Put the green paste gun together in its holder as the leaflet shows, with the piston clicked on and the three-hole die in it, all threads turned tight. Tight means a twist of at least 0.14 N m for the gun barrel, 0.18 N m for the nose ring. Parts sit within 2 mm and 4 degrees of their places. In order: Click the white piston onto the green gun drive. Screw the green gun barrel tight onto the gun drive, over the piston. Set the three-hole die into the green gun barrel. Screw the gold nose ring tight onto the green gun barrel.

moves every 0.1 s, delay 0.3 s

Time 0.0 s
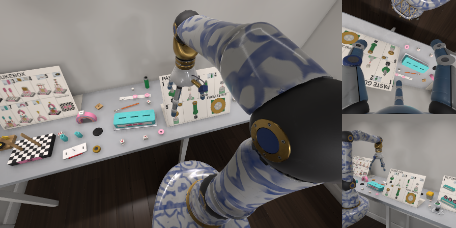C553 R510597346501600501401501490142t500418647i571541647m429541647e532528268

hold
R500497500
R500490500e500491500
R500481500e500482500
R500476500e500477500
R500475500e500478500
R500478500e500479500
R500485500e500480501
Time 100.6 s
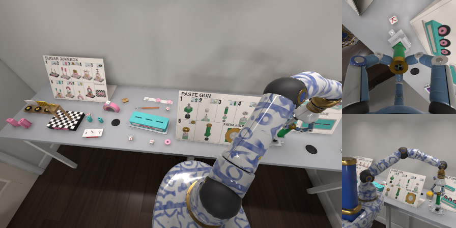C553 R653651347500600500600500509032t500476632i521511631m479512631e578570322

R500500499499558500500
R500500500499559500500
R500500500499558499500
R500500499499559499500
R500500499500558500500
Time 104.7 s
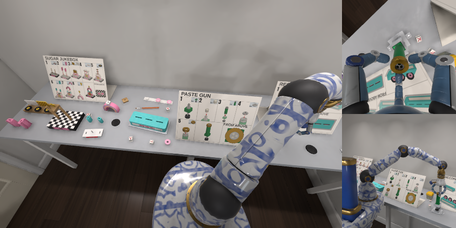C553 R653651347500600500446500584045t500470633i526515632m473515633e584564312

R500499500501465500500e502499496
R500500500500486500500
hold
hold
R500500500500502500500t500504500i498499500m502499500
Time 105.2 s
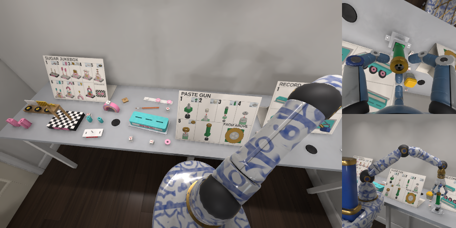C553 R653651347500600500403500524045t500470633i526515632m473515633e586563309

R500501500500503500500t500506500i496498500m504498500
R500501500500503500500m504498500
R500500500500505500500t500504500i496498500m504498500
R499500500500510500500t500501500i496498500m504498500
R499501500500517500500t500499500i500499500m501499500
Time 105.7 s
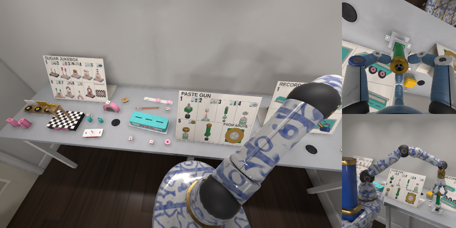C553 R653651347500600500404500527037t500475633i523514632m476514633e586564309

R500501500500533500500t500503498i495497497m506496497
R500501500499549500500t500508495i489494493m511493493
R500500499499557500500t500511494i485493491m514491490
R500500500499559500500
R500499499499558500500m513491492
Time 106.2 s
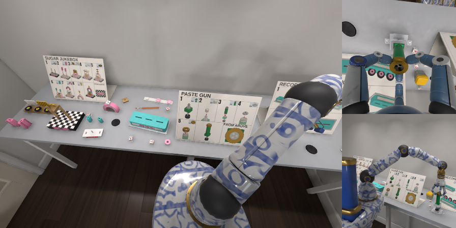C553 R653651347500600500426500567033t500475632i521511632m479513632e585564311

R500499500499559500500i488494493
R500500500500558500500
R500500500500559500500e493506512
R500499499499559500500
R500499499499558500500
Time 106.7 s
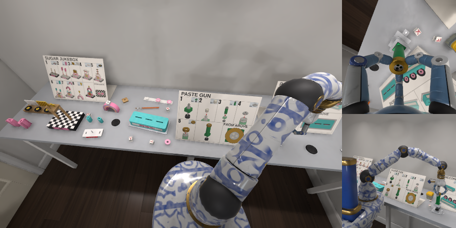C553 R653652347500600500522500598032t500476632i520511631m479513631e582566316

R501500499499558500500
R501500499500558500500
R500500499500558500500m512490492
R500500499499559500500
R500500499499559500500e494510512
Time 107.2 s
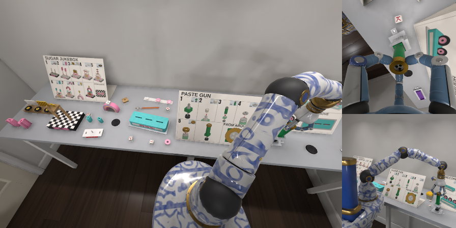C553 R653652347500600500596500530032t500476632i520511631m479513631e579569321

R500500499499559500500
R500500500499558500500
R500500500499559500500
R500500499500559500500
R500500499500559500500
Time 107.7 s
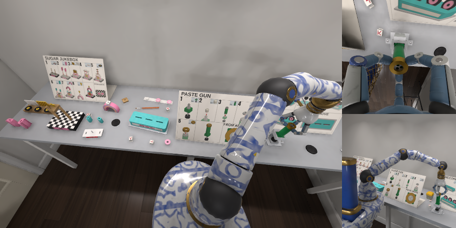C553 R653652347500600500573500432032t500476632i520511631m479512632e576574326

R500500499499559500500e495510509
R500500500499559500500
R500500500499558500500
R500500499499554500500
R500500499499535500500
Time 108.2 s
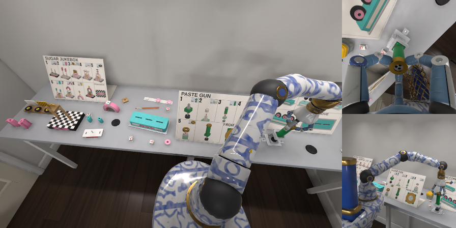C553 R653652347500600500476500403032t500476632i520511631m479512632e575578330

Rm512490492
R500499500500502500500
hold
hold
Rt500508496i491495495m509492494
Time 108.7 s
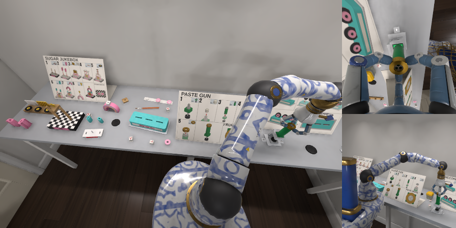C553 R653652347500600500431500428032t500476632i520511631m479512632e574580331

R500499500500499500500t500503499i497498499m503497499
R500499500500495500500t500499500i501500500m500500501
R500499500500489500500t500499500i501501500m499500500
R500499500500470500500t500498499i501501499m499501499e500499499
R500499500500452500500t500498499i502501499m499501499
R500499500501442500500t500496500i504502500m497502499
R500499499501440500500t500497500
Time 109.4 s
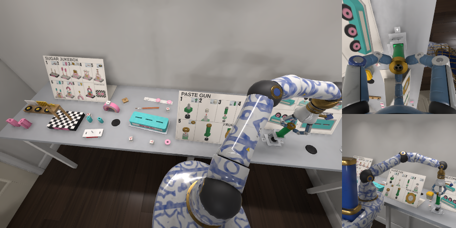C553 R653652347500600500440500420036t500474632i521513632m476512633e574580331

R500499500501440500500
R499500500500440500500i502501501m499501501e502492494
R500499500501440500500t500499501m500501501
R500499500501440500500
R500499500501440500500
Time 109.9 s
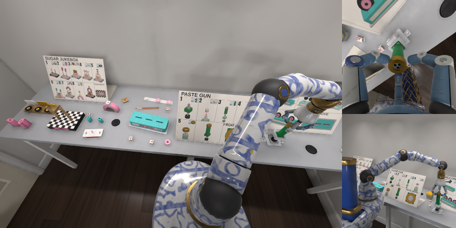C553 R653651347500600500539500408043t500470632i525514631m474514632e576575327

R499500500500440500500
R500500500500440500500e504495493
R500499500501441500500
R500499500501440500500
R500499500501440500500
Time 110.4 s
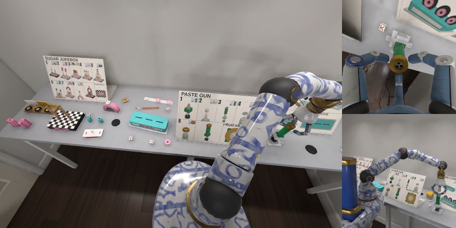C553 R653652347500600500600500491045t500469633i526515632m474515632e578570323

R500500500500439500500
R500500500500441500500
R500500500501440500500e505496492
R500499500501440500500
R499500500500440500500
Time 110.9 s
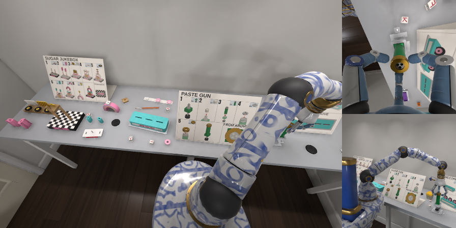C553 R653651347500600500545500589045t500469633i526515632m474515632e581567318

R499500501500440500500
R500499501501440500500
R500499500501444500500
R500499499501464500500
R500500500500486500500
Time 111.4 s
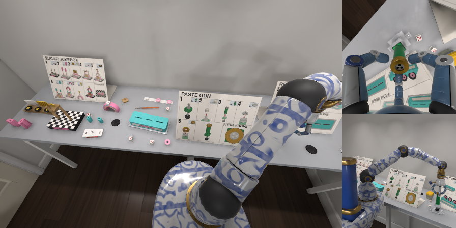C553 R653651347500600500451500587045t500469633i526515632m474515632e584564312

hold
hold
R500500500500502500500t500501500i498499500m502499500
Rt500504500i496498500m504498500
R500501500500503500500m504498500
